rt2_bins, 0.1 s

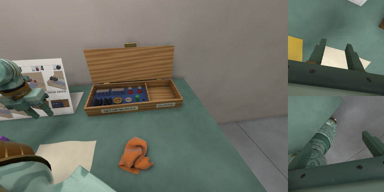R 297 -285 1107, 0 0 -100, 0 -100 0, 110. L 212 546 981, -1 0 -100, 64 -77 0, 44. Base. Head 26 43. Camera 153 36 1346, 66 32 -68, 43 -90 0

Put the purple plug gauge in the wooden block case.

0 128 128 128 128 128 128 0 115 139 128 129 127 131 154 128 128 128 128 128
